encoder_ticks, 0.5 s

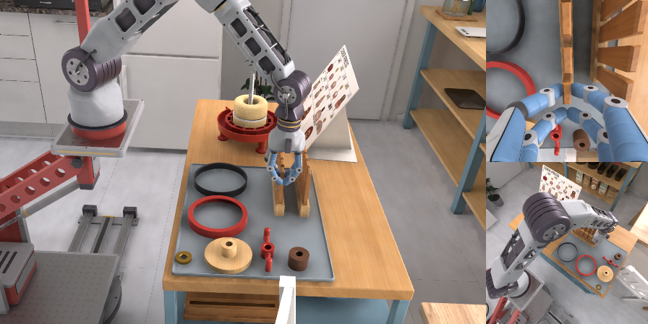R joints 24 40 94 1 46 -24, 780 -244 136, 0 1 -100, 100 0 0, 6, tips 18 -11 147, 18 11 147, -18 6 146, -18 -6 146. Torso joints 503. Base. Camera 645 -1350 859, 2 85 -53, 100 1 5
2322,2506,3118,2054,2570,1770,6,18,-11,147,18,11,147,-18,6,146,-18,-6,146,503,0,0,2048

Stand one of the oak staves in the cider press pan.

2322,2483,3110,2053,2600,1771,0,18,23,125,18,-35,112,-18,-35,113,-18,35,113,503,0,0,2048
